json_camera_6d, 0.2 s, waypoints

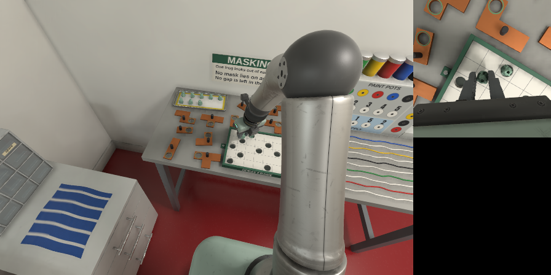R 151 -14 835, -10 42 90, 92 -30 24, 21. Camera 704, 0 -61 -79
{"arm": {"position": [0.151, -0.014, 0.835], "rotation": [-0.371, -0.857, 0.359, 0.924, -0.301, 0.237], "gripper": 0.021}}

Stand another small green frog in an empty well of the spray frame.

{"arm": {"position": [0.154, -0.003, 0.844], "rotation": [-0.371, -0.855, 0.361, 0.924, -0.300, 0.237], "gripper": 0.016}}
